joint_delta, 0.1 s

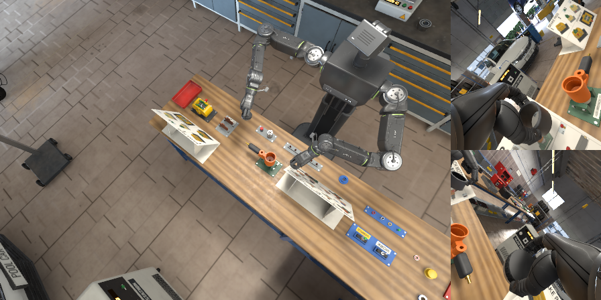R joints 56 92 -57 124 68 -36 19, 497 -341 362, 34 0 -94, 87 38 32, 53, tips 13 7 104, 20 73 105, 5 72 105, -9 36 47, -18 35 43. L joints 70 34 -73 111 43 -72 47, 540 33 292, 11 0 -99, -88 46 -10, 45, tips 13 -10 105, 20 -68 105, 6 -68 105, -9 -36 47, -18 -35 42. Torso joints 917. Base. Camera 996 97 1548, -20 -31 -93, -64 76 -12

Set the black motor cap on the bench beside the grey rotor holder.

R500501500501501502500485t501520497i499490499m500491498r500500500l500500500 L501377469387485507512485t501480497i499509499m500509498r500501500l500500500 B500500500
